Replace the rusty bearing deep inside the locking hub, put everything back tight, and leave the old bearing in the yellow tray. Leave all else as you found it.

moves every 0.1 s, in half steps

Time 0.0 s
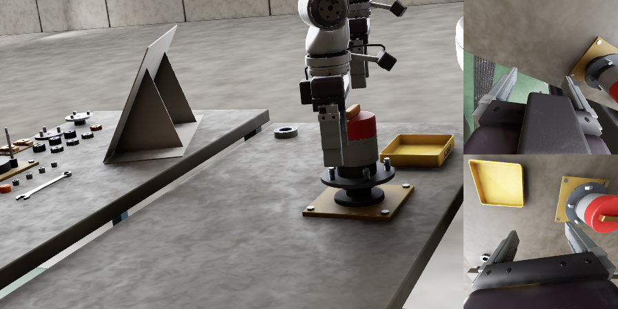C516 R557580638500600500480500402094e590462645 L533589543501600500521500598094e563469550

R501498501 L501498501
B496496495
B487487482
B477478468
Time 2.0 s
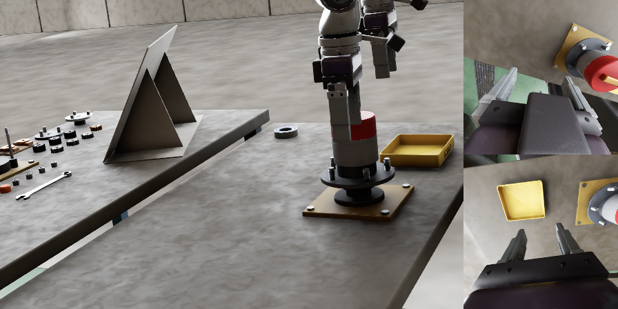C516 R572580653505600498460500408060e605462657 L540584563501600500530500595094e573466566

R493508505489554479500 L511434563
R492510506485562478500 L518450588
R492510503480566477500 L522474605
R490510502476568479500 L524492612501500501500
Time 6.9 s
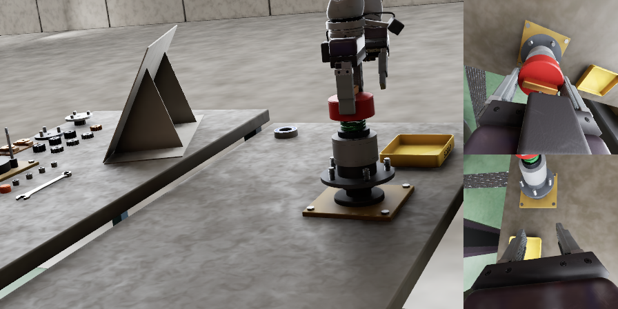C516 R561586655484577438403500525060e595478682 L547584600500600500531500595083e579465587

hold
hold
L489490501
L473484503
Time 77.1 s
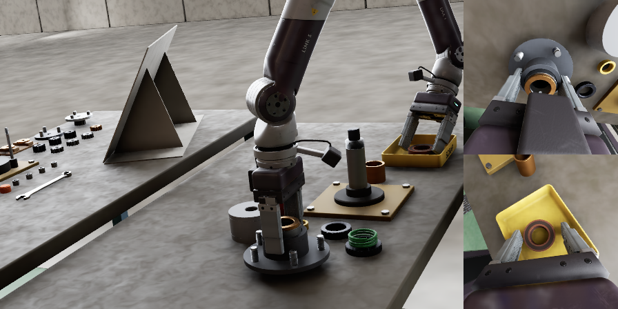C516 R589626662452577457433500574078e608514697 L509622540500600500544500590074e549507550

R492438515500504500500
R478430528500508500500
R455446554499516501500e496444507 Le503494503
R435470576499522501500
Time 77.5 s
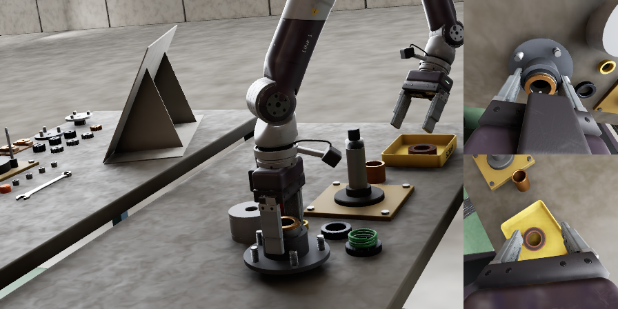C516 R584613668450577460438500578078e609500697 L509622539500600500544500590074e549507550

R425488591499524501500
R425494591500526500500
R425496591501526501500
R426498590501526501500
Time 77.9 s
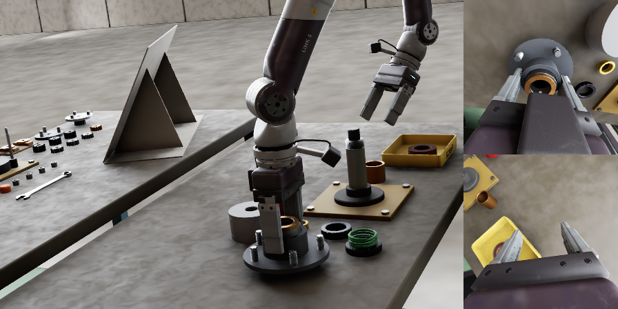C516 R568612686444577470453500588078e606499701 L509622540500600500544500590074e549507550

R425498591501526501500
R425500591501526501500
R425502594501526501500
R425502594500528500500
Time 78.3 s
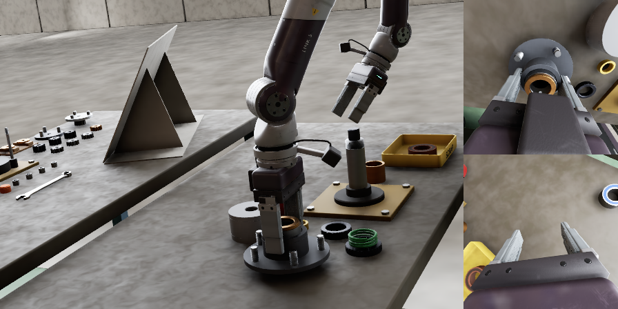C516 R551612704439577480469500595078e602501704 L509622540500600500544500590074e549507550

R426502592500528500500
R425502591501526501500
R428504591501526501500
R428506591501526501500
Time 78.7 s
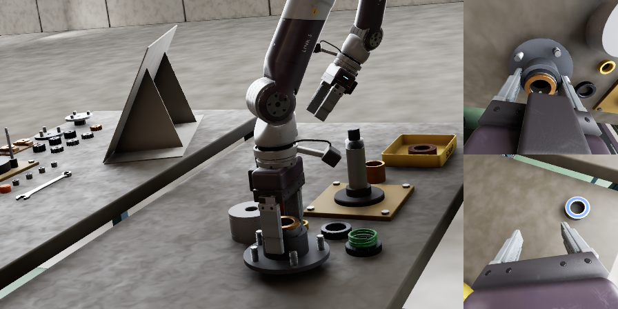C516 R535613723437577491487501599078e597507708 L509622540500600500544500590074e549507550

R429508589501526501500
R430510588501526501500
R442512574501522501500
R455516559501518501500
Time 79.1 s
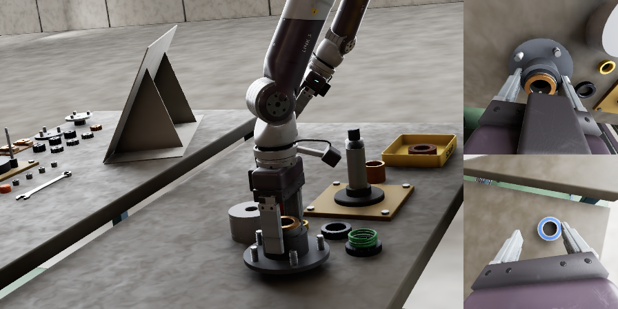C516 R520616740436577502504501600078e591517711 L509622540500600500544500590074e549507550

R475520537
R491522516501506501500
R502516504
hold
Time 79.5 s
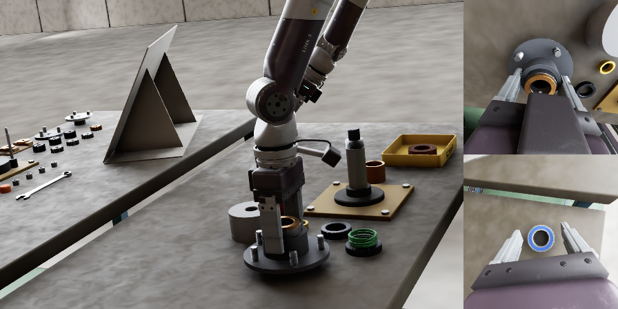C516 R517620744436577505509501600078e590524711 L509622540500600500544500590074e549507550

R504500501501500501500
hold
R503498500
hold
hold
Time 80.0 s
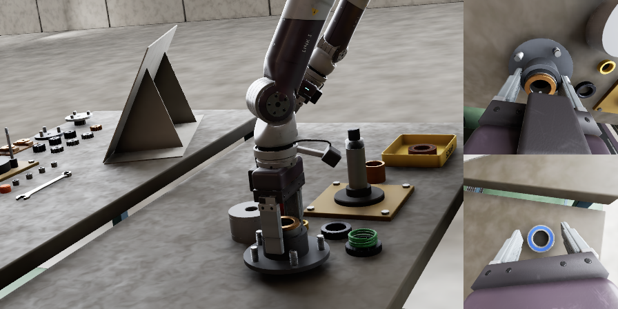C516 R516621744436577506509500600078e590525711 L509622540500600500544500590074e549507550

hold
hold
R508512497
R511526491
R509532492
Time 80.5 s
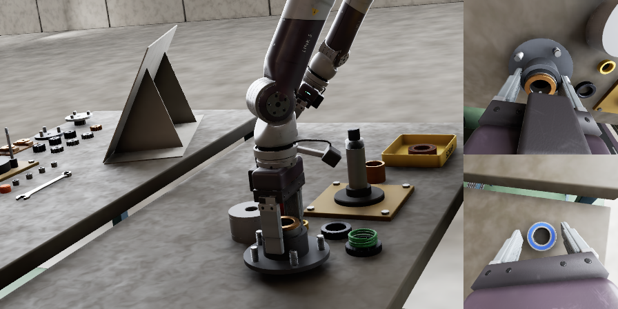C516 R517624743436577506509500600078e590527711 L509622540500600500544500590074e549507550

R506526500
R506516500
hold
hold
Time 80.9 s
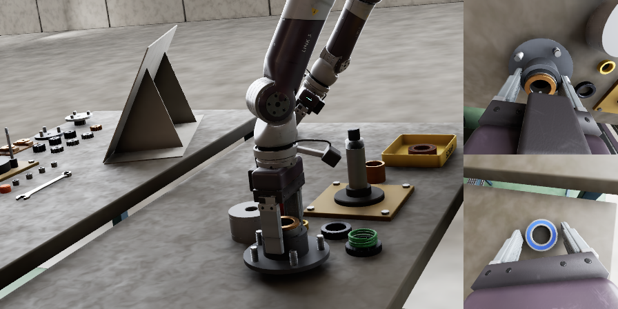C516 R517627743436577506509500600078e590530711 L509622540500600500544500590074e549507550

R504498501500500500472
hold
hold
hold
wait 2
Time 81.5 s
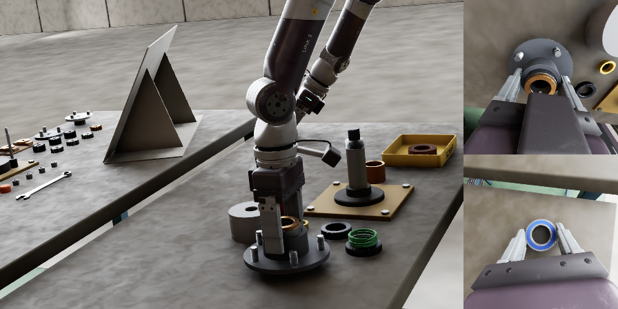C516 R517627743436577506509500600060e590530711 L509622540500600500544500590074e549507550

R504478501
R504456496
R507436477500492500500
R513432450500484500500
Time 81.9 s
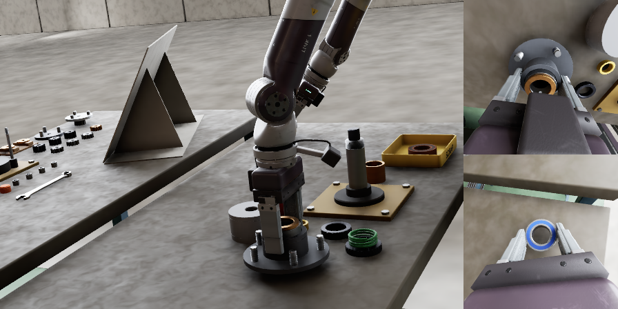C516 R518620741436577505507500600060e590523710 L509622540500600500544500590074e549507550

R518436422499478501500
R521446401499472501500
R522454388499468501500
R523460387499468499500
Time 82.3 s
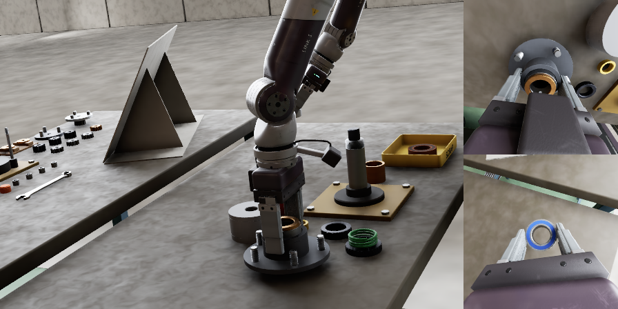C516 R521609723436576494490499599060e591508704 L509622540500600500544500590074e549507550

R524466385499468499500
R525468384497466500500
R525470384499466501500
R525470384499466501500
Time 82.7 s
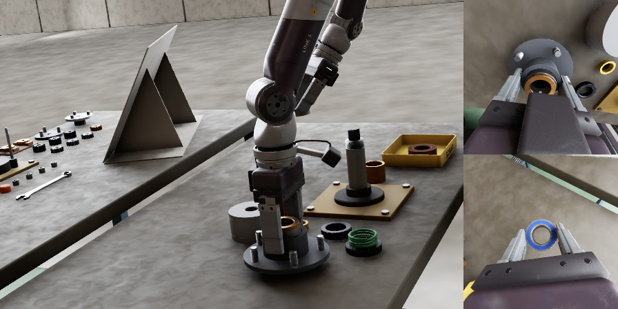C516 R525603699439577480468499595060e591498694 L509622540500600500544500590074e549507550

R527472382497466500500
R525474384497466500500
R525474384497466500500
R527474385499466501500
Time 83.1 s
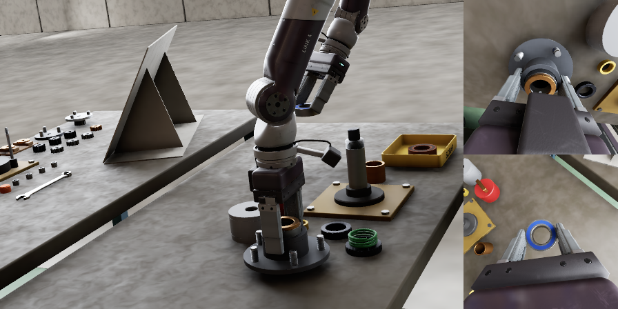C516 R530598675446577466447500585060e591491684 L509622540500600500544500590074e549507550

R528474386500466500500
R528474384500466500500
R528474384497466500500
R527474385497466500500
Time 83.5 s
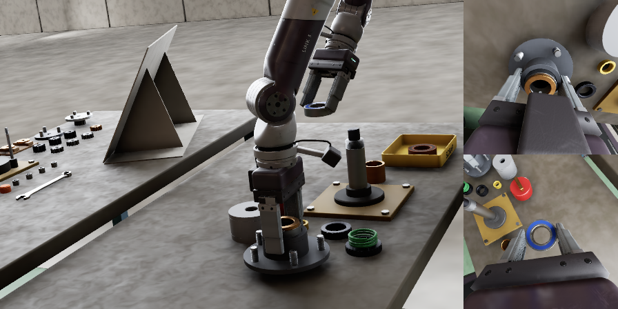C516 R535593651455577455429500570060e591486672 L509622539500600500544500590074e549507550

R528474386497466500500
R528474386499466501500
R530472385499466501500
R527472388499466501500
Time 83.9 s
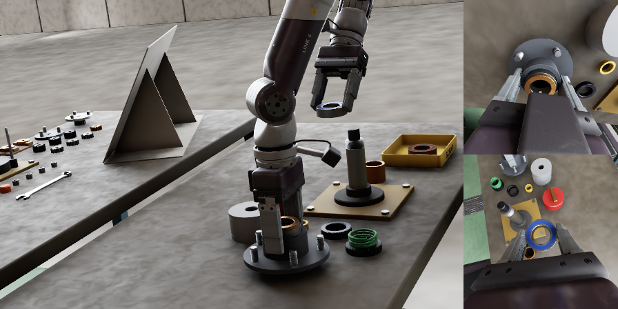C516 R540589627467577446414499551060e591482660 L509622540500600500544500590074e549507551

R527474391497468500500
R528478396497468500500
R526486408497472500500
R522496426500478500500
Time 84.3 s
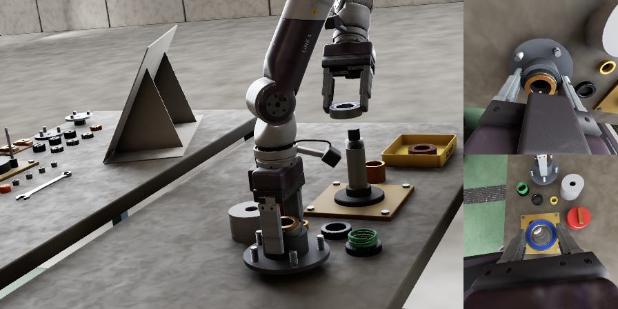C516 R545585606480577439405500532060e591481649 L509622539500600500544500590074e549507551

R516506452500486500500
R510514477499492501500
R507510493
hold
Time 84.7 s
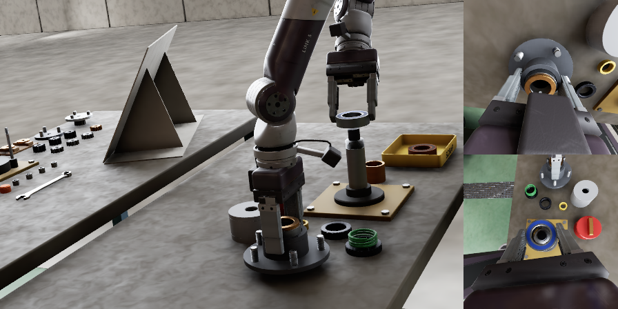C516 R546588599484577438403500525060e590484645 L509622540500600500544500590074e549507551

hold
hold
R504514501
R501530501
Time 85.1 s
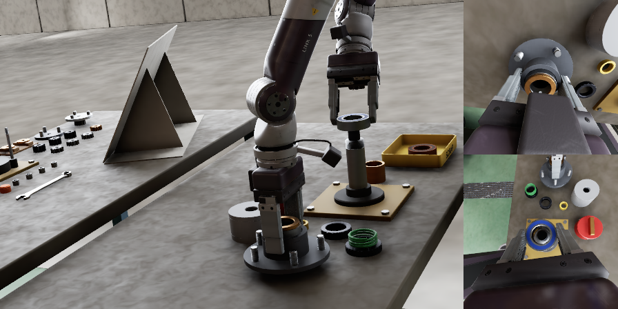C516 R547590599484577438403500525060e590485645 L509622539500600500544500590074e549507551

R501534501
R503528503
R506522502
R506518502
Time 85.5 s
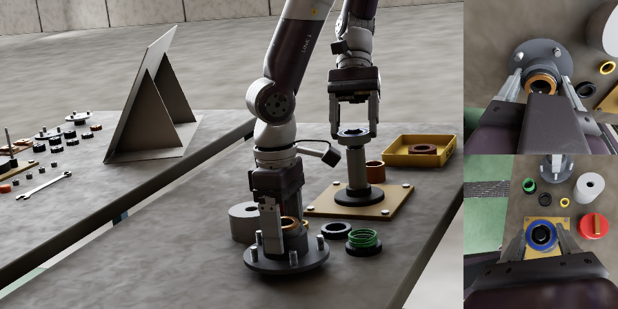C516 R546597599484577438403500525060e587490644 L509622540500600500544500590074e549507551

R506516502
R506518502
R503520503
R503528503
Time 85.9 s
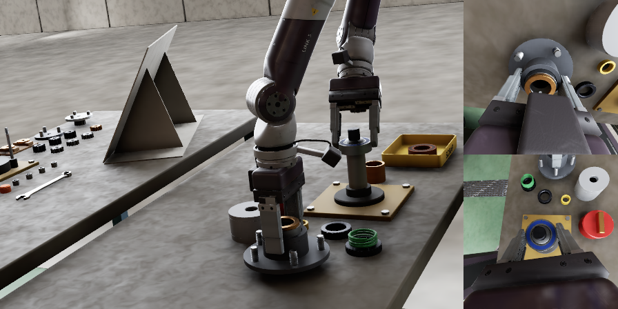C516 R546602599484577438403500525060e586494644 L509622540500600500544500590074e549507551

R504544501
R504560501
R506562502
R504554504
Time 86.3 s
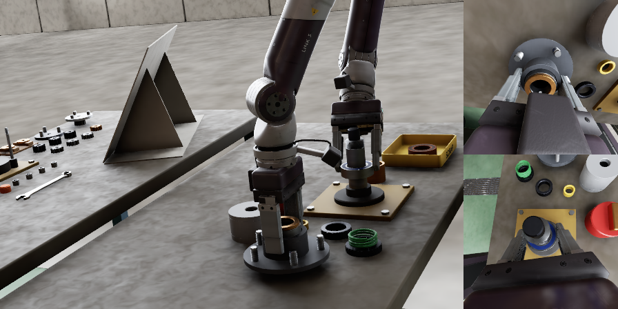C516 R546613599484577438403500525060e583505643 L509622540500600500544500590074e549507551

R503538503
R506524502
R506508502
hold
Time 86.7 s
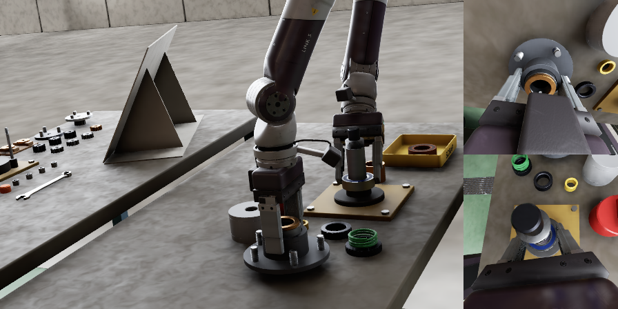C516 R547619599484577438403500525060e582510643 L509622540500600500544500590074e549507551

hold
R503496503
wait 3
R504498501500500500518
hold
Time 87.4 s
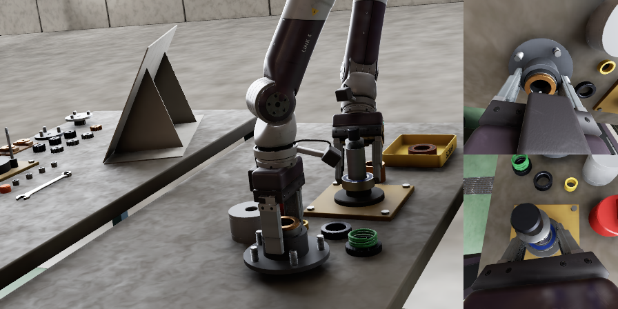C516 R546619599484577438403500525069e582510643 L509622540500600500544500590074e549507551

hold
hold
hold
R506490511
R509480524
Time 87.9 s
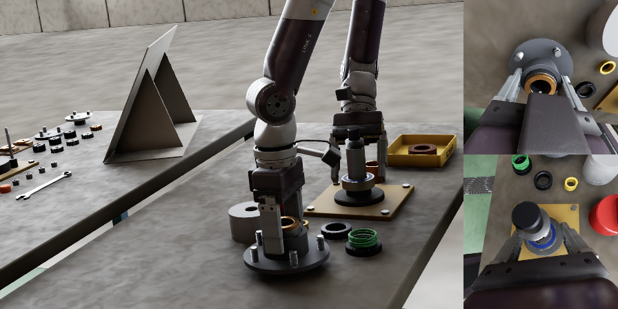C516 R547618600484577438403500525078e582510643 L509622539500600500544500590074e549507551

R514464542
R519452557
R527452572500504500500
R533460580499512499482
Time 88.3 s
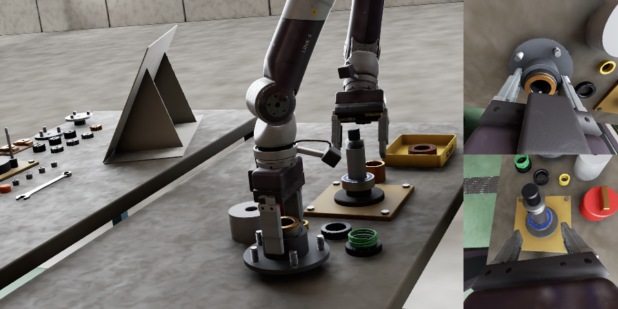C516 R550609612482577438404500528078e584501651 L509622540500600500544500590074e549507551

R539480583499520499500
R540500578500524500500
R537520567500524500500
R530530551500520500500
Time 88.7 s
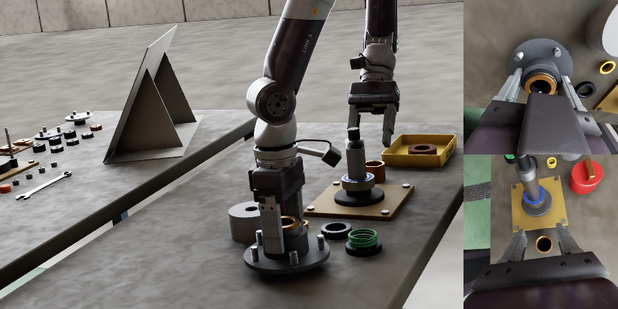C516 R557610627473576441410500543060e589498661 L509622540500600500544500590074e549507551

R519532530
R509526514
R504516504500502500500
hold
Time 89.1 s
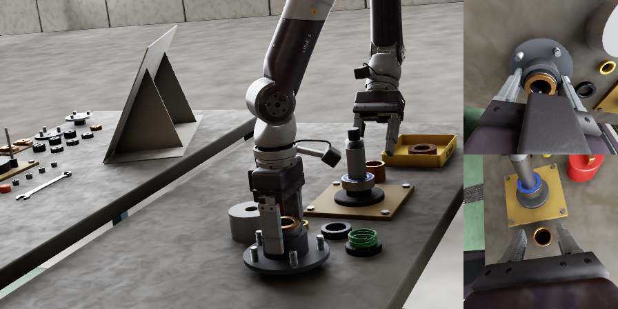C516 R558615630471576442411500546060e588503664 L509622539500600500544500590074e549507550

hold
hold
R504516501
R503534503
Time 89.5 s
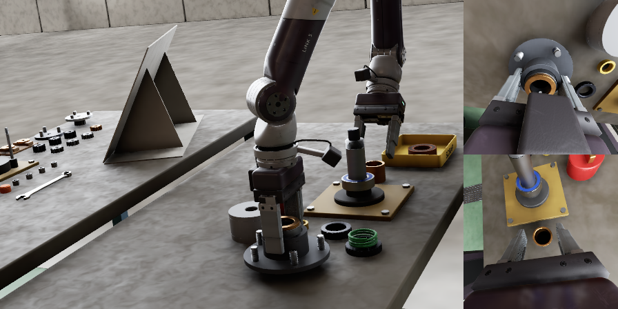C516 R559618629471576442411500546060e588504664 L509622540500600500544500590074e549507551

R503542503
R503534503
R504520501
hold
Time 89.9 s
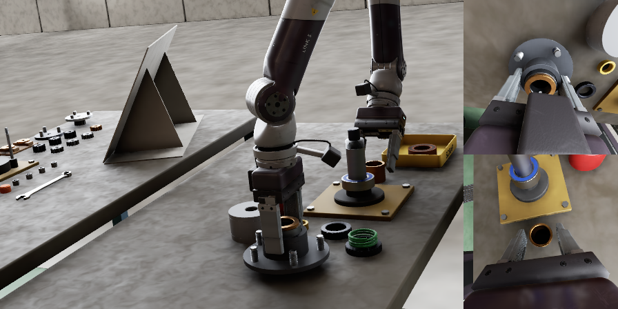C516 R558624630471576442411500546060e586511664 L509622540500600500544500590074e549507551

hold
R504496501501500501472
hold
R503498503500500500500
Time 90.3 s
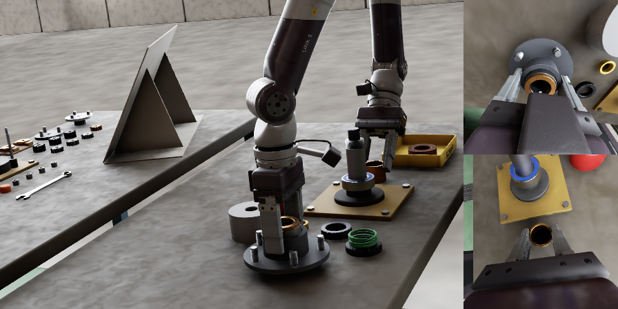C516 R558624629471577443411500546043e587511663 L509622540500600500544500590074e549507551

hold
hold
hold
R504480501
R504458501
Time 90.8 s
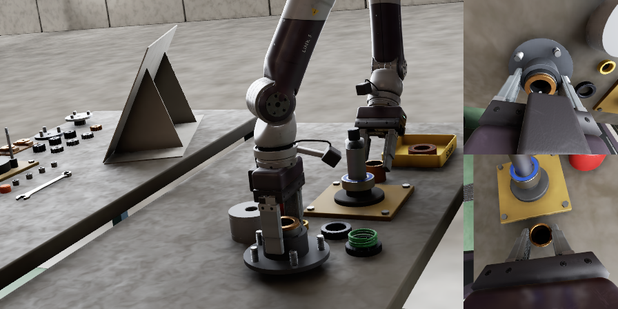C516 R558623630471577443411500546043e587510664 L509622540500600500544500590074e549507551

R503432500500498500500
R503410497500496500500
R501396493499494501500
R496394486499494501500
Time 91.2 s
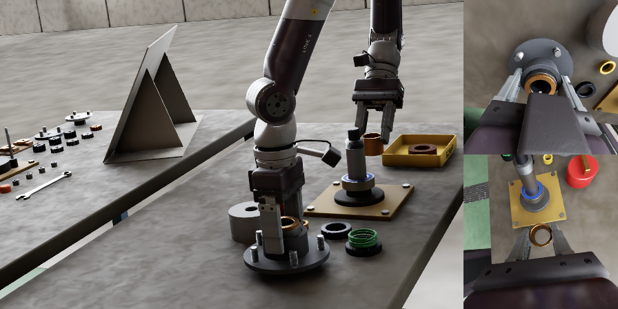C516 R558606629471577443410499544043e591494663 L509622539500600500544500590074e549507550

R491394476499492499500
R488400462499488499500
R481418443497486500500
R473438425499486501500
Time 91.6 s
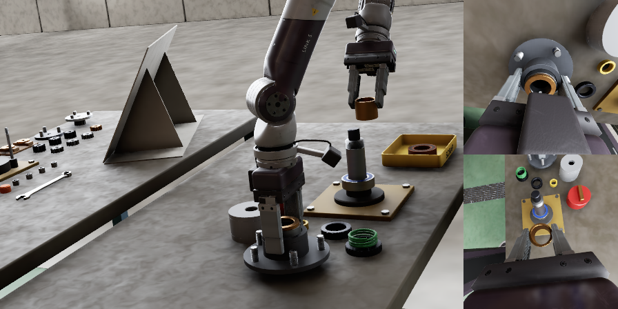C516 R555587621476577441407500538043e597479658 L509622540500600500544500590074e549507551

R468458416499484501500
R466472414499484501500
R471488427499488501500
R480500445499492501500
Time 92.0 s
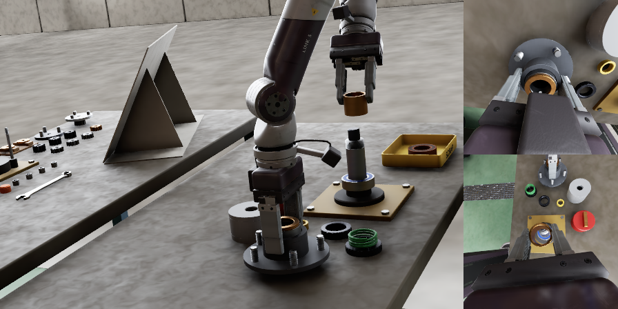C516 R548581604482577439404500528043e595477648 L509622539500600500544500590074e549507551

R491510465497494500500
R496514483
R501510496
hold
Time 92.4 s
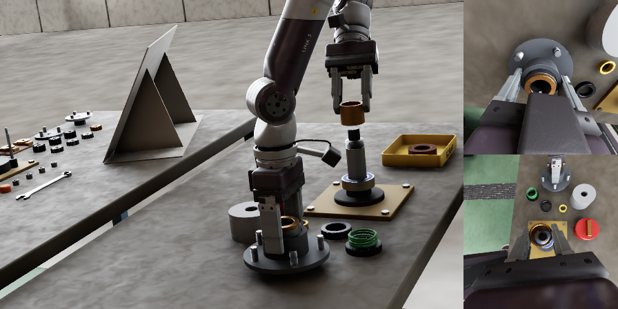C516 R546584598484577438403501525043e592481645 L509622540500600500544500590074e549507551

hold
R503496503
hold
hold
R503514503
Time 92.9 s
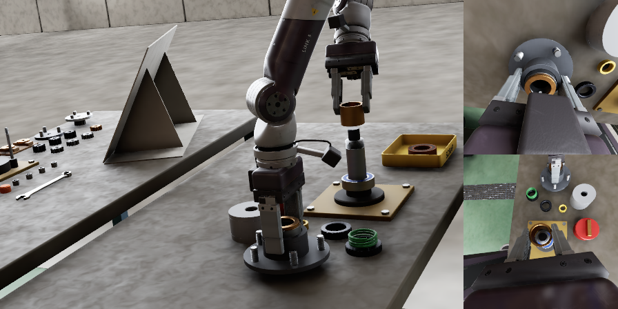C516 R546584598484577438403500525043e592481645 L509622539500600500544500590074e549507551

R504532501
R506538502
R506530502
R504524504
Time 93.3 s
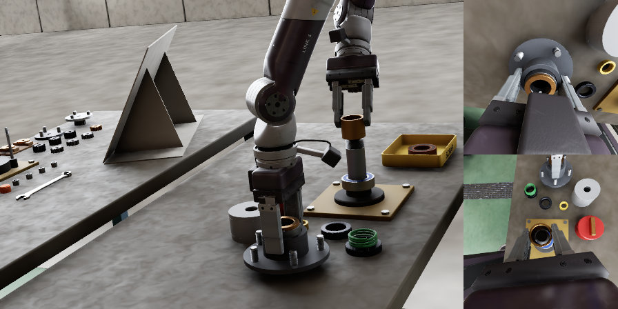C516 R546591598484577438403500525043e589487644 L509622540500600500544500590074e549507551

R504520504
R506518502
R504520501
R504528501
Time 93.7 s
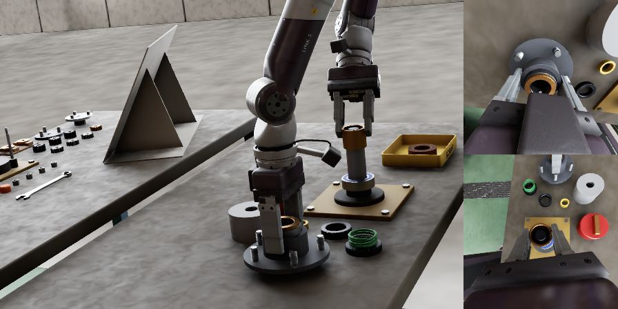C516 R546596598484577438403500525043e587491644 L509622540500600500544500590074e549507551

R504538504
R504550504
R503556503
R504544501
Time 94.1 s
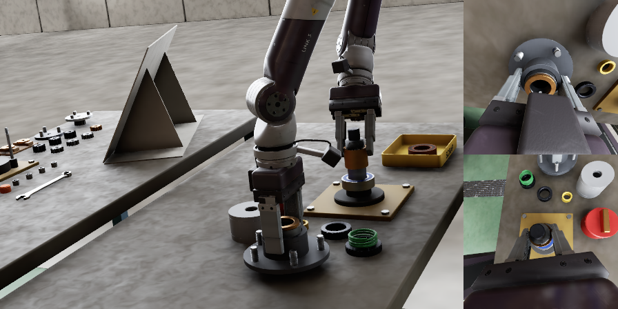C516 R546607598484576437403501525043e584499643 L509622540500600500544500590074e549507551

R506528502
hold
hold
hold
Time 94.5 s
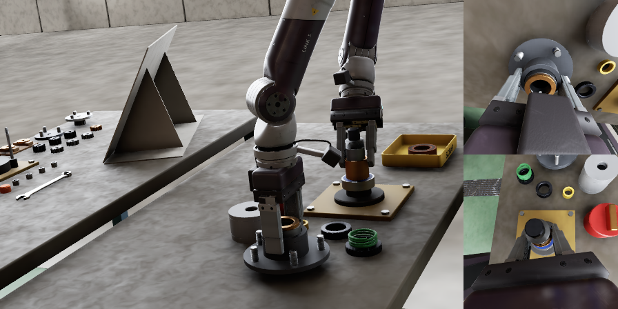C516 R546611599484577438403500525043e584503643 L509622540500600500544500590074e549507551

R503498503
R501500501500500500517
hold
R504500501
hold
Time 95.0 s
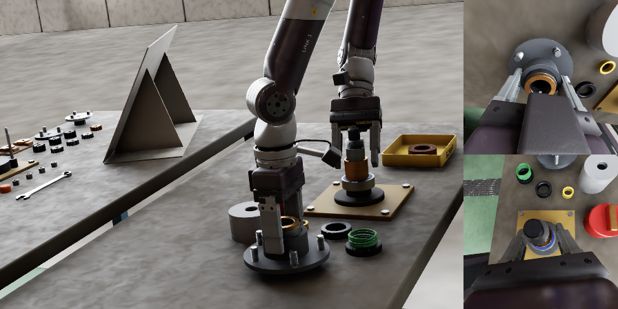C516 R546611598484577438403500525060e583503643 L509622540500600500544500590074e549507551

R506496505 L503482503
R510484516 L503470503
R513470533 L503454503
R518450556 L506434502
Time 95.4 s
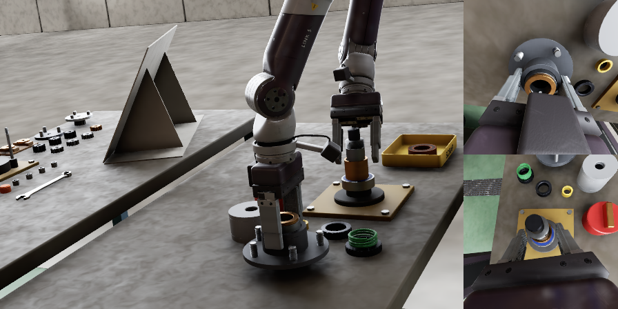C516 R547608602484577438403500525060e584500645 L509619540500600500544500590074e550504551

R523438574 L507414507
R528436589 L514398518
R531444597500498500500 L522394533
R533452604 L533398550
